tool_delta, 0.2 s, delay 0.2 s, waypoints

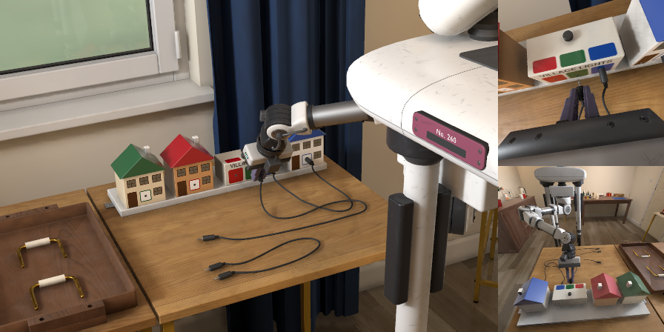R -11 827 1722, -24 82 52, 91 0 41, 11. Base. Camera 878, -2 42 91, 100 4 0

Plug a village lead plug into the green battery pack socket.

R509500505500500500489 B500500500
